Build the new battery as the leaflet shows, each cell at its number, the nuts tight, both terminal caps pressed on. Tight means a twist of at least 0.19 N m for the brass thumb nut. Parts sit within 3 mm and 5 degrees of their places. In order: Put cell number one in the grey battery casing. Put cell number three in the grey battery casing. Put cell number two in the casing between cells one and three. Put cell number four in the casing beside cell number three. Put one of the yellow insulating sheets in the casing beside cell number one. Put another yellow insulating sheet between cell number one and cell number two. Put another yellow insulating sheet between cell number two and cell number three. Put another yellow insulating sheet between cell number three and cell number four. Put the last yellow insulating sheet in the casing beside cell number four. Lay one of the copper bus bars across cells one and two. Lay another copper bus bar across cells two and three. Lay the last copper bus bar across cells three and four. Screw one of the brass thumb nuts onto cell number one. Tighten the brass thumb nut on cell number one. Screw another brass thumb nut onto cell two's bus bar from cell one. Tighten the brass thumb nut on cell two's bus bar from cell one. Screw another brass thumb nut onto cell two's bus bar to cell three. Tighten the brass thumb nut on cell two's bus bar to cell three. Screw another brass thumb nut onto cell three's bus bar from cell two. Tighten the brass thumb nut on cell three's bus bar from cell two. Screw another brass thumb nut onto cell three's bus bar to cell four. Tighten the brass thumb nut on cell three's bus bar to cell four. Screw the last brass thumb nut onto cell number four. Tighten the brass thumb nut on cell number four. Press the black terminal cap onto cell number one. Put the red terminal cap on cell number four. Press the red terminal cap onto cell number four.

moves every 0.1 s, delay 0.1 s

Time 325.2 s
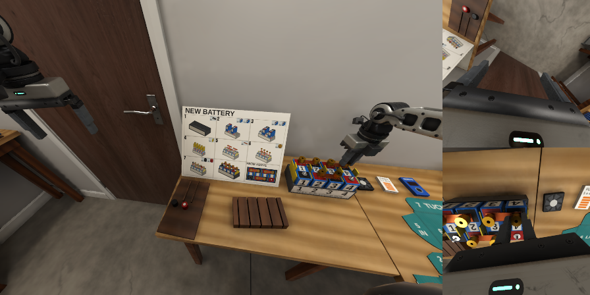C542 R620608344500600500600500493022e620532274 L402558327500600500401500483110e381517259

R500500500500560500500
R500500500500561500500
R500500500500561500500
R500500500500560500500
R500500500500560500500
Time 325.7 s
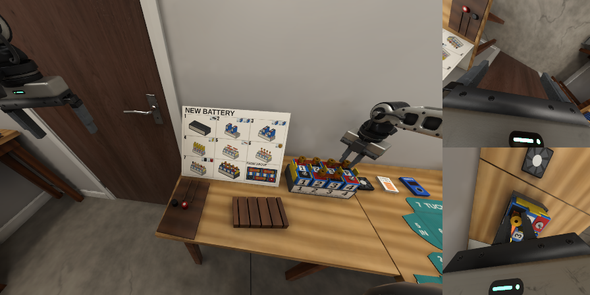C542 R620607344500600500538500408022e620532274 L402557327500600500401500483110e381516259

R500500500500560500500e499497501 Le500500499
R500500500500561500500
R500500500500561500500
R500500500500560500500
R500500500500552500510
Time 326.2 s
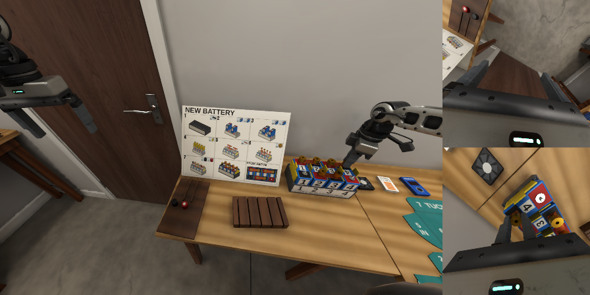C542 R620607344500600500434500425022e620531274 L402557327500600500401500483110e381516259

R500500500500512500500
R500500500500467500500
R500500500500445500500
R500500500500441500500e500499501
R500501500500440500500 Le500502501
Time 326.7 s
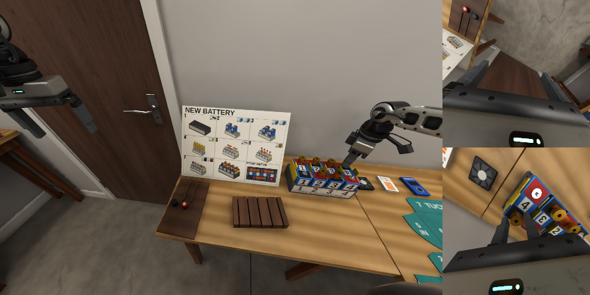C542 R620607344500600500436500423032e620531274 L402557327500600500401500483110e381516259

R500500500500440500500
R500500500500441500500e501499501
R500500500500441500500
R500500500500440500500
R500500500500440500500
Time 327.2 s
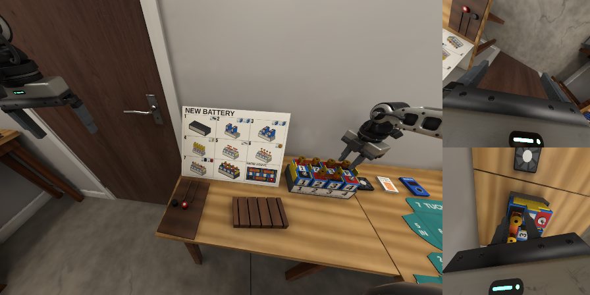C542 R620608344500600500539500408032e620532275 L402558327500600500401500483110e381517259

R500500500500441500500
R500500500500441500500
R500500500500440500500
R500500500500440500500e500497501 Le500500499
R500500500500441500500
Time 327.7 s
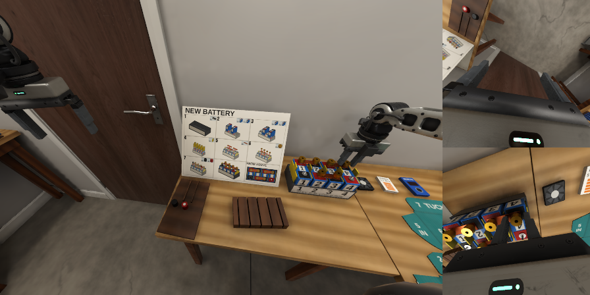C542 R620608344500600500600500493032e620533274 L402558327500600500401500483110e381517259

R500499500500441500500
R500500500500440500500
R500500500500440500500
R500501500500441500500
R500500500500445500477
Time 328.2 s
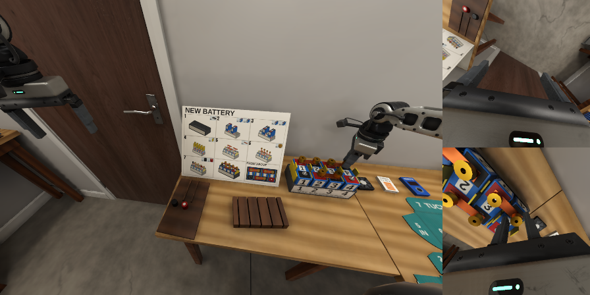C542 R620607344500600500552500586032e620532274 L402557327500600500401500483110e381516259

R500500500499465500500
R500500500499487500500
R500500500500498500500
hold
hold
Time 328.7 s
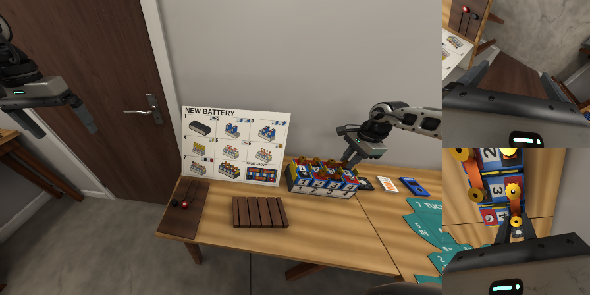C542 R620607344500600500501500600023e620532274 L402557327500600500401500483110e381516259

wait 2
R500500500500524500500
R500500500500548500500e500497501
R500500500500558500500
R500500500500559500500
R500500500500559500500
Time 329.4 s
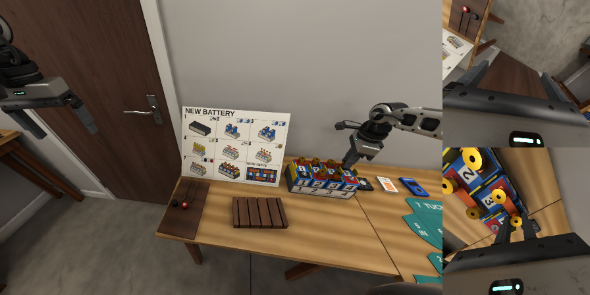C542 R620608344500600500554500584023e620532275 L402558327500600500401500483110e381517259

R500500500500559500500
R500500500500559499500
R500500500500560499500e500497500 Le501500500
R500500500500560500500
R500500500500559500500
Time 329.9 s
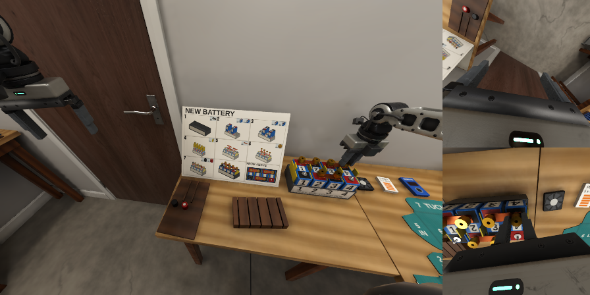C542 R620608344500600500600500491023e620532275 L402558327500600500401500483110e381516259

R500500500500559500500
R500500500500559499500
R500500500500559499500
R500500500500559500500e501498500
R500500500500559500500 Le499504500
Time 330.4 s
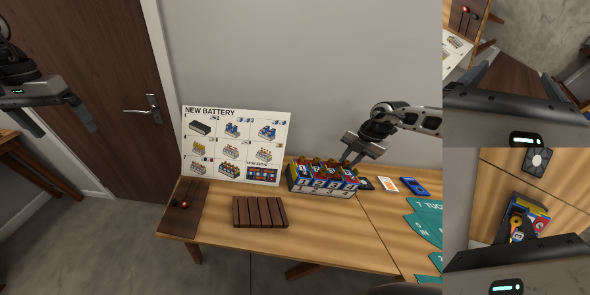C542 R620607344500600500538500407023e620532274 L402557327500600500401500483110e381516259

R500500500500559500500
R500500500500559500500
R500500500500556500500e500497501 Le500501500
R500500500500536500500
hold
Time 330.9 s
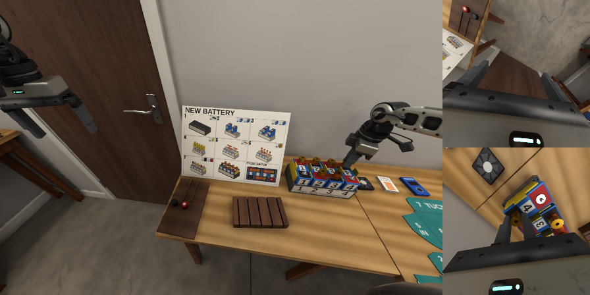C542 R620607344500600500437500423022e620531275 L402557327500600500401500483110e381517259

hold
hold
R500500500500525500500
R500500500500545500500
R500500500500535500500
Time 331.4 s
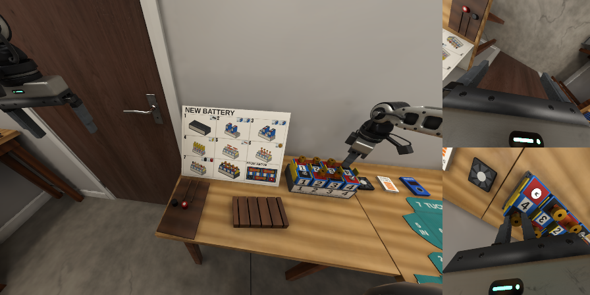C542 R620607344500600500420500440022e620531275 L402557327500600500401500483110e381517260

R500500500
R500500500500503500500
hold
R500500500500501500510
R500500500500501500508
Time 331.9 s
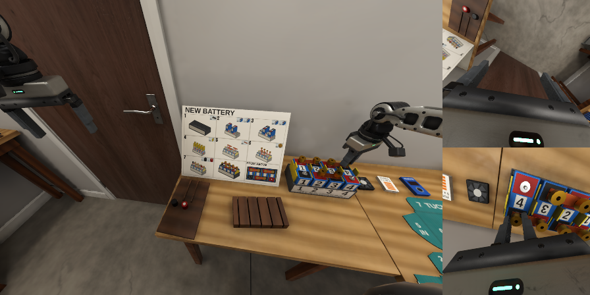C542 R620607344500600500406500466023e620531275 L402557327500600500401500483110e381517259

hold
hold
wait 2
R500492500
R498484500500499500500
R488477498500496500500
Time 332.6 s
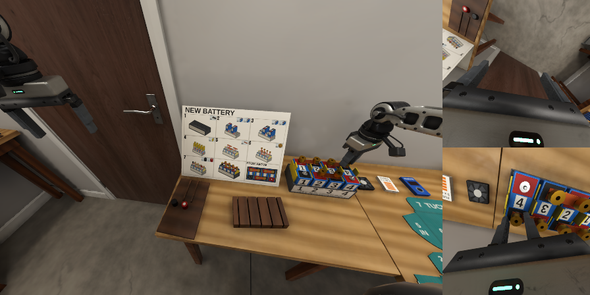C542 R620606344500600500406500467031e620531274 L402557327500600500401500483110e381517259

R476476496500493500500
R460480493500488500500
R447487491500483500500
R440494490499481500500
R442498490499482500500e494495511
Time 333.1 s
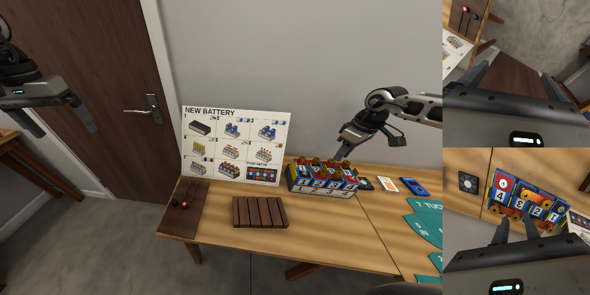C542 R604596341500600501413500451031e621529272 L402557327500600500401500483110e381517260

R458500492500487500500e495494509
R475500496500492501500
R483501497500495501500
R484501497500495501500
R482501498500494501500e495490507
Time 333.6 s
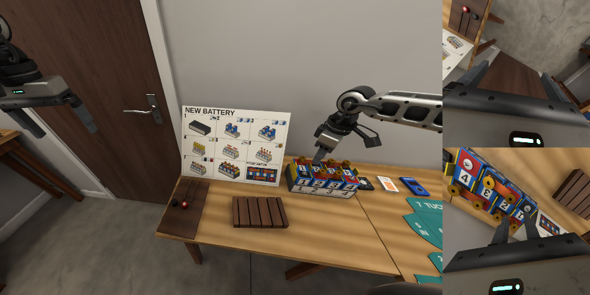C542 R583595338500600500426500433031e619527276 L402557327500600500401500483110e381517259

R482501498499494500500e491478511
R484500498500495500500e489472511
R475501496500493500500e482466516
R457503493500487500500e471461525
R445505491500482500500e462466531
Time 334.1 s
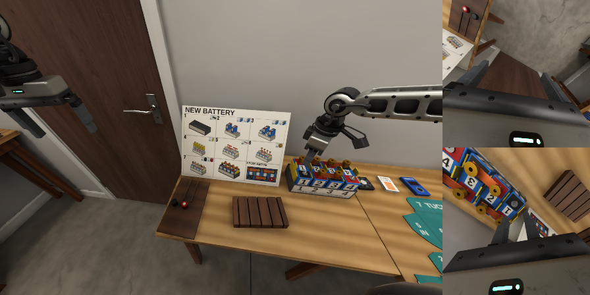C542 R573596336500600500434500425031e613516282 L402557327500600500401500483110e381517260

R440506490500481500500e458474531
R440507489499481500500e453480531
R439508488500481501500e448483529
R439509489500481501500e449491526
R439509489500481500500e452502524
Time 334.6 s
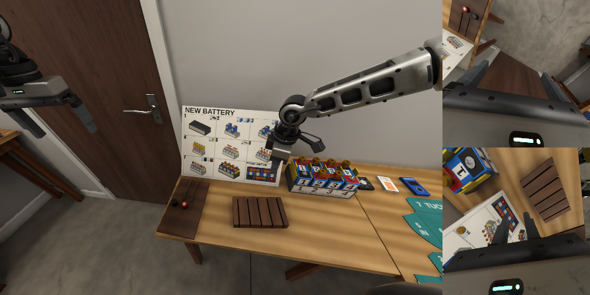C542 R542599331500600500463500407031e590501299 L402557327500600500401500483110e381517259

R440509490500481500500e456510522
R440510490500481501500
R440511490500482501500
R440511491500482501500
R440512491500481501500
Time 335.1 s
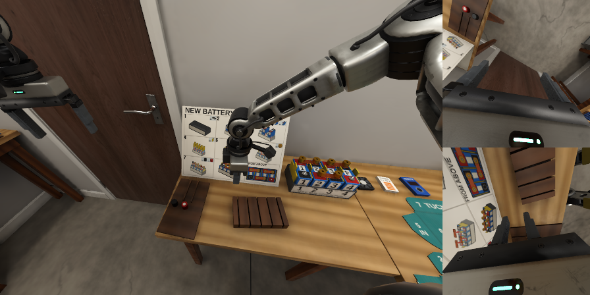C542 R509605326501600500497500400031e564506310 L402557327500600500401500483110e381517259

R441513490500481501500
R441514490500482500500
R441515490501482500500
R443516490501482501500
R445517491500482501500
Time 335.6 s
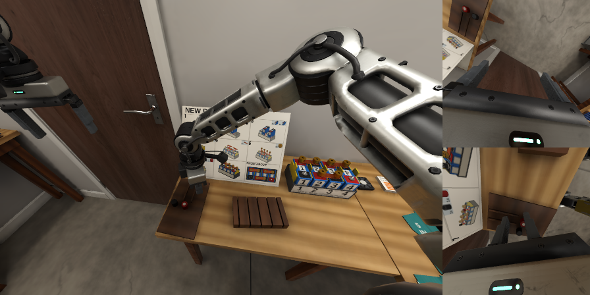C542 R477612321501600500531500405031e536518312 L402557327500600500401500483110e381517259

R455518493500486501500e463533489
R469518495501491500500e477532492
R484515499501495500500e490526495
R495509500e499516499
R500505501
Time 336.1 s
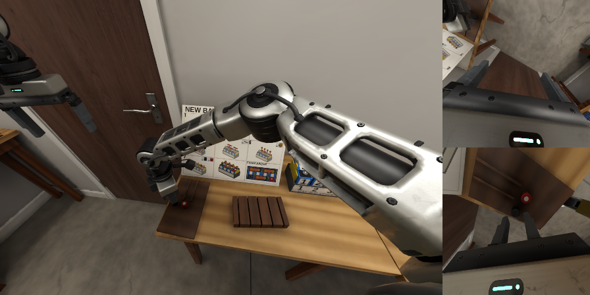C542 R456621317500600500552500414031e520533307 L402557327500600500401500484110e381517259

hold
R500501501
hold
hold
R501506500
R501512500
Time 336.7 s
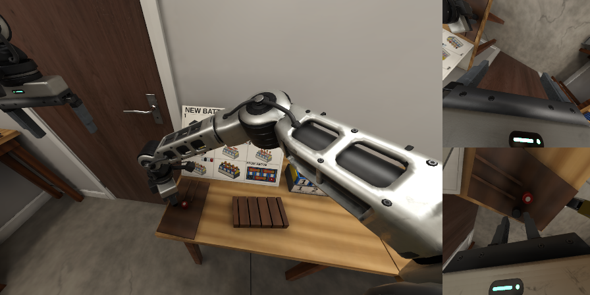C542 R456622317500600500552500414031e520536307 L402557327500600500401500483110e381517259

R500518500
R500520500e499517497
R500515499e501517498
R500508500e502511499
hold
